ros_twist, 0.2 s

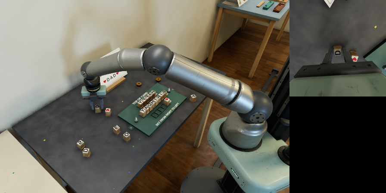R 545 -430 18, 0 0 -100, -96 28 0, 34. Base. Camera 594 367 786, -26 -69 -68, -93 36 0

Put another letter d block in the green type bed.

twist: {linear: {x: 0.000, y: 0.000, z: -0.006}, angular: {x: 0.00, y: 0.00, z: 0.00}}
gripper: {position: 0.000}
cmd_vel: {linear: {x: 0.000, y: 0.000}, angular: {z: 0.00}}
